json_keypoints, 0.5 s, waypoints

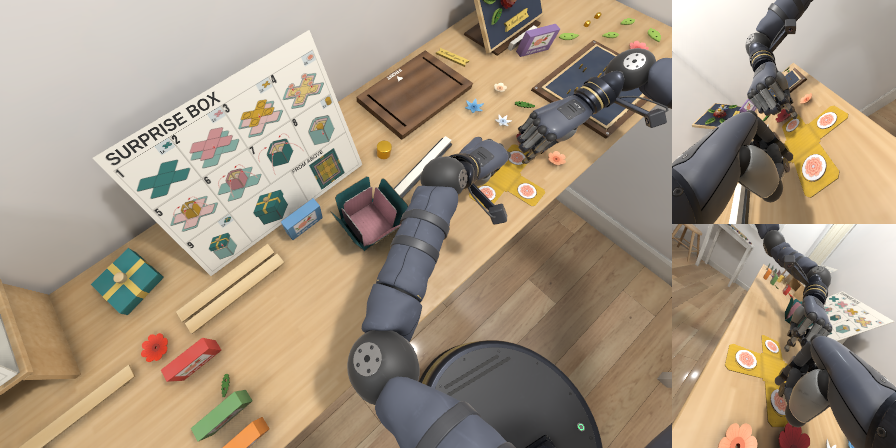R 566 -208 34, 0 36 -93, 0 93 36, 0, tips 21 44 80, 17 48 124, 6 44 75, -10 40 66, -22 38 60. L 574 -105 34, 8 -35 -93, -20 91 -36, 0, tips 21 -45 81, 17 -48 125, 6 -43 75, -10 -40 66, -23 -39 60. Base. Camera 361 328 653, 39 -14 -91, -45 -89 -6
{"right": {"points": [566.7, -251.1, 145.8, 566.5, -217.8, 30.1, 566.4, -199.1, 37.2], "thumb": [20.6, 43.8, 80.3], "index": [17.2, 47.5, 124.4], "middle": [6.0, 43.7, 74.5], "ring": [-10.3, 40.1, 66.4], "little": [-22.3, 38.3, 60.0]}, "left": {"points": [565.0, -63.2, 145.9, 572.2, -95.9, 30.3, 576.2, -114.2, 37.4], "thumb": [20.8, -44.5, 80.6], "index": [17.2, -47.9, 124.5], "middle": [6.3, -43.3, 74.6], "ring": [-10.2, -40.2, 65.8], "little": [-22.5, -39.0, 59.8]}, "base": [0.0, 0.0, 0.000]}

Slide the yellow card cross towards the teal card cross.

{"right": {"points": [565.3, -249.6, 122.8, 565.0, -216.3, 7.1, 565.0, -197.6, 14.2], "thumb": [20.6, 43.7, 79.9], "index": [16.5, 47.9, 124.6], "middle": [5.8, 43.6, 74.7], "ring": [-10.3, 40.1, 66.3], "little": [-22.2, 38.4, 60.1]}, "left": {"points": [564.0, -61.6, 123.6, 571.2, -94.3, 7.9, 575.1, -112.6, 15.1], "thumb": [20.7, -44.6, 80.7], "index": [17.0, -47.9, 124.9], "middle": [6.1, -42.9, 74.3], "ring": [-10.2, -40.2, 65.7], "little": [-22.4, -38.3, 59.5]}}
